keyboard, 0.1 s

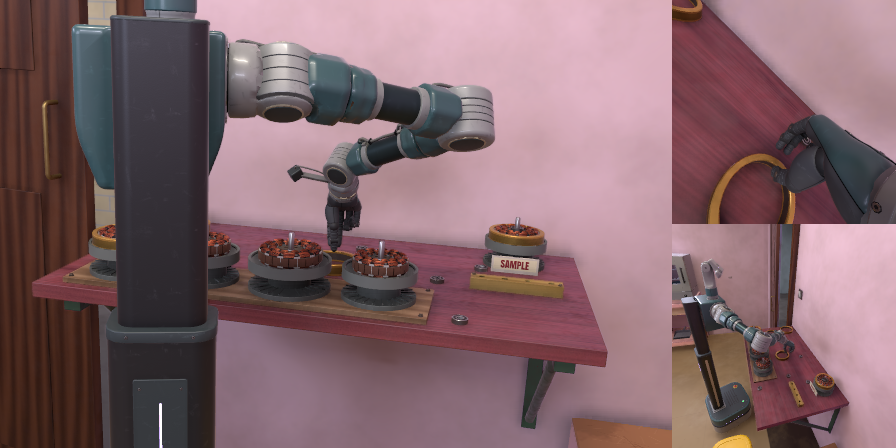R 16 436 1593, 0 100 0, 4 0 100, 25, tips 15 27 124, 24 67 125, 6 67 126, -10 40 66, -22 39 59. Base. Camera 478, 1 24 97, 100 -4 0

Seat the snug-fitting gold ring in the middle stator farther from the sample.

> f6 x1 thumb 0 2 0 index 0 -1 0 middle 0 -1 0
